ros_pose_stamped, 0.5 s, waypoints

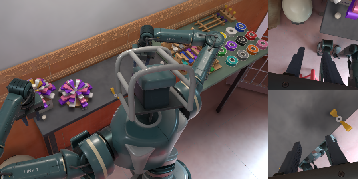R 379 -290 884, 0 2 -100, -62 -79 -1, 48. L 340 305 949, 1 0 -100, -6 -100 0, 35. Base. Camera -297 422 1943, 42 -44 -79, -61 -78 11
right_pose: {position: {x: 0.3788, y: -0.2905, z: 0.8837}, orientation: {x: -0.945, y: 0.326, z: 0.003, w: 0.008}}
right_gripper: {position: 0.0480}
left_pose: {position: {x: 0.3401, y: 0.3049, z: 0.9488}, orientation: {x: 1.000, y: -0.028, z: 0.003, w: 0.001}}
left_gripper: {position: 0.0347}
base: {forward: 0.0000, left: 0.0000, turn_left: 0.000}

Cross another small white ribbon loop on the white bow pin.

right_pose: {position: {x: 0.3530, y: -0.4231, z: 0.8586}, orientation: {x: -0.973, y: 0.232, z: 0.001, w: 0.004}}
left_pose: {position: {x: 0.3401, y: 0.3049, z: 0.9489}, orientation: {x: 1.000, y: -0.028, z: 0.004, w: 0.001}}
base: {forward: -0.0001, left: 0.0000, turn_left: 0.000}
